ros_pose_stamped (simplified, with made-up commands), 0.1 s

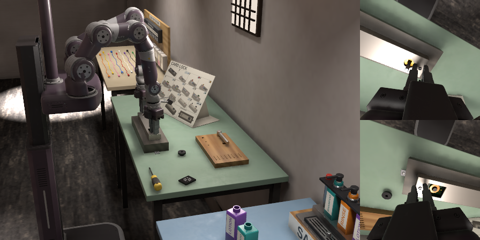R 386 -91 91, 2 3 -100, -44 90 2, 16. L 384 195 92, -1 0 -100, -26 97 0, 16. Base. Camera 19 -2016 938, 23 90 -38, 97 -25 0
right_pose: {position: {x: 0.3862, y: -0.0909, z: 0.0909}, orientation: {x: -0.226, y: 0.974, z: 0.014, w: 0.012}}
right_gripper: {position: 0.0160}
left_pose: {position: {x: 0.3841, y: 0.1946, z: 0.0916}, orientation: {x: 0.131, y: -0.991, z: -0.001, w: 0.003}}
left_gripper: {position: 0.0158}
base: {forward: 0.0000, left: 0.0000, turn_left: 0.000}

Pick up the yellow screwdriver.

right_pose: {position: {x: 0.3842, y: -0.0948, z: 0.1020}, orientation: {x: -0.230, y: 0.973, z: 0.016, w: 0.007}}
left_pose: {position: {x: 0.3840, y: 0.1956, z: 0.1061}, orientation: {x: 0.132, y: -0.991, z: 0.000, w: 0.004}}
